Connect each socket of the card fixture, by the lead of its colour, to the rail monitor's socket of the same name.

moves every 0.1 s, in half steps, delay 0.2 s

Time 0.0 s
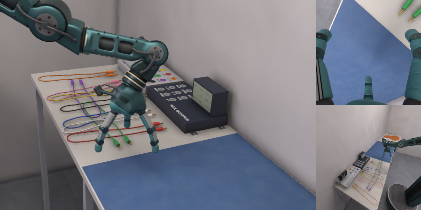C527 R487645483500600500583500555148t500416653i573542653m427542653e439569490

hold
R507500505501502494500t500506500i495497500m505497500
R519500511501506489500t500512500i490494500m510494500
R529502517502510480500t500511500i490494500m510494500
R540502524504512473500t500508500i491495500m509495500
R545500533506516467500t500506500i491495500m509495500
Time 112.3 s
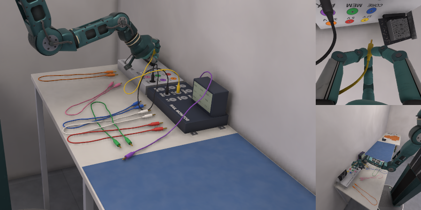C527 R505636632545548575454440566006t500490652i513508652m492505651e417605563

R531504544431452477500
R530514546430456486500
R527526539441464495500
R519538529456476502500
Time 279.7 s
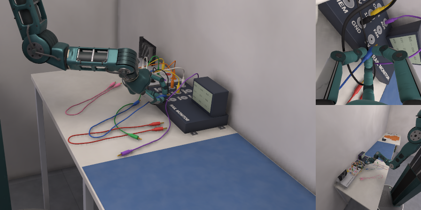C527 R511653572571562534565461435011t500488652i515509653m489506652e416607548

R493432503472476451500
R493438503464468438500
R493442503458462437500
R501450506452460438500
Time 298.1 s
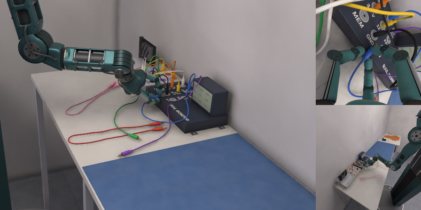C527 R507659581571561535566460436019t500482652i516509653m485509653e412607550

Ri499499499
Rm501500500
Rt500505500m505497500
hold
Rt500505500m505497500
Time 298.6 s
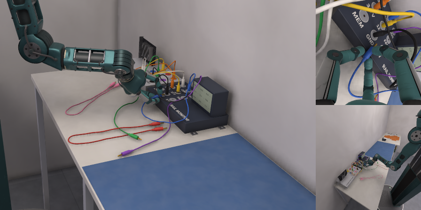C527 R507659581571561535566460436016t500484652i515509652m486508653e412607550

Rt500501499i498499499m503498498
R500500500t500507496i490494496m511494494
Rt500513493i484491491m517490489
Rt500516492i482489489m520488487
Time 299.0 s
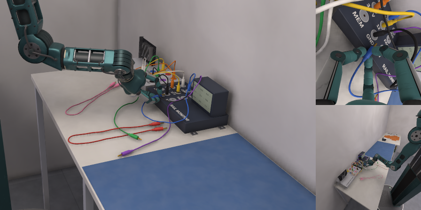C527 R507659580571561535566460436011t500486652i513508651m489506653e412607550

Rt500514493i485491491m518490489
Rt500515493i484491491m519489488
R498504499
R498502499
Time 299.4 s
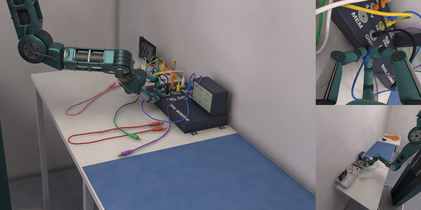C527 R507658581571561535566460436008t500488652i511506650m490506652e412607550

R500500500i484491490
R499496502
R499490502
R500476500t500513494i488493493m517490490
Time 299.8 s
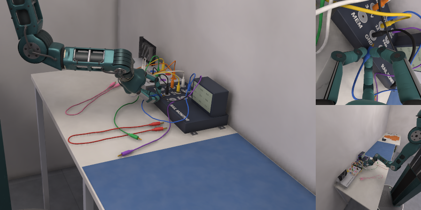C527 R507657581571561535566460436007t500488652i509505650m490506652e412607550

R500462500t500511495i491495495m514492492
R498442499497498493500
R497424501494494484500t500511494
R496412502486486467500
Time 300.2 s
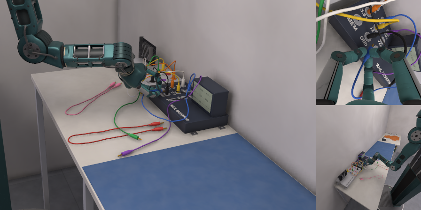C527 R507649581572561535566459437007t500487653i509505650m490506653e411607550

R493408503473476447500
R491410506461468434500t500513494i488493494m517490490
R491414511455464433500t500511494i490494494m515491491
R490432527454460439500
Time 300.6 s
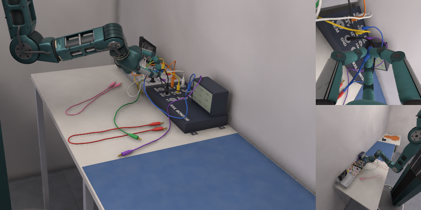C527 R506632581582544537557433453007t500487652i509505650m490506653e405608550

R489454546449454446500
R487476561446450451500t500512494
R487492568446448455500t500514493i488493492m517490489
R487502568445446460500t500515492i486492491m519489487
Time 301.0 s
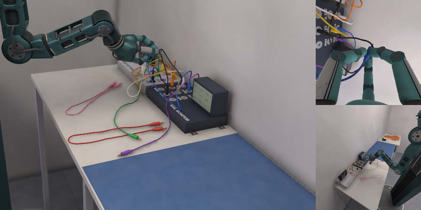C527 R503618589582523553528404498007t500487652i509505650m490506653e399608550

R488506566442446460500t500516492i485492491m520488487
R491506566442446460500
R495504563442446460500
R499504564442448460500
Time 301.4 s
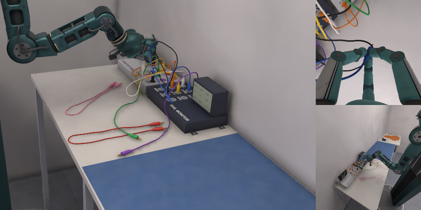C527 R500619604564527572490410542006t500488652i509505650m490506653e401608551

R501504565442448460500
R504502567440450461500
R509502568440450461500
R511502571439450463500
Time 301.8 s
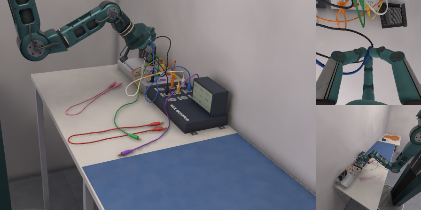C527 R500620620543547577441449563006t500488652i509505651m490506653e411607557

R510500576436452463500
R510508576434452466500
R510524576432452473500
R510548561433458483500
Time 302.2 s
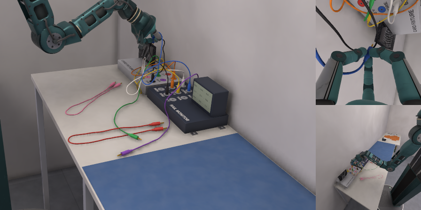C527 R502621633533568565415492552006t500488652i509505651m490506653e418605565

R505574539436466492500
R504586517454478497500
R501584503481490500500
R498570499
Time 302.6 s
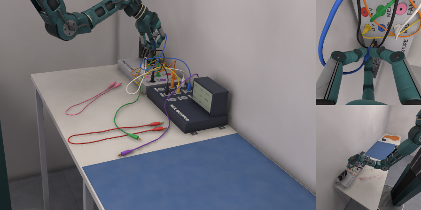C527 R504637644526591533404520520006t500488652i509505651m490506653e427597581

R498550499
R498530499t500511494i490494494m515492491
R498514499500500500500
hold
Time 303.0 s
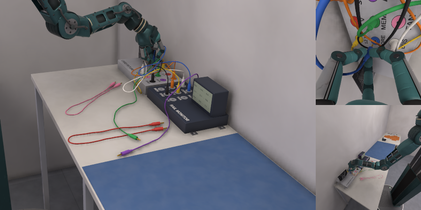C527 R503648644525591532404520518006t500488652i509505651m490506653e427597581

hold
hold
hold
R502494501
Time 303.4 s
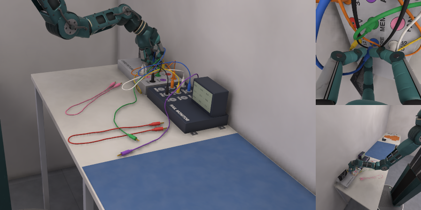C527 R503649643525591532404520518007t500487652i509505651m490506653e426597580

R502488501
R500478500
R499470497
R500462496
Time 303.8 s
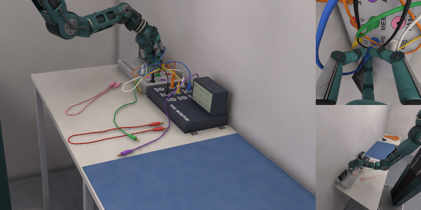C527 R503646643525591532404520518007t500487652i509505651m490506653e426597580

R503456495
R502456497
R503458499
R501468503
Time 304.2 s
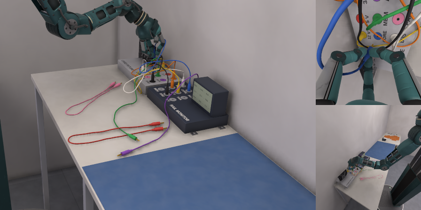C527 R504638643525591532404521518007t500487652i509505651m490506653e427597580

R498478503
R498488503
hold
hold
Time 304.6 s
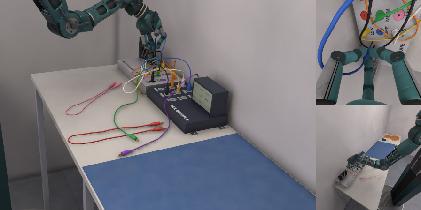C527 R504632643525591532404520518007t500487652i509505651m490506653e427597581

hold
hold
R499490502487500494500
R498480503474500488500
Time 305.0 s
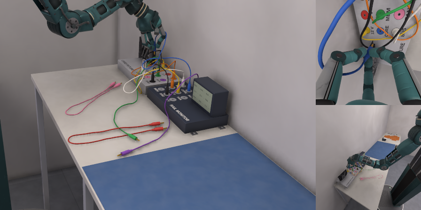C527 R504632643525591532404520518007t500487652i509505651m490506653e427597581

R497476505466500483500
R497480505458500480500
R497482508456500479500
R497484508456500479500
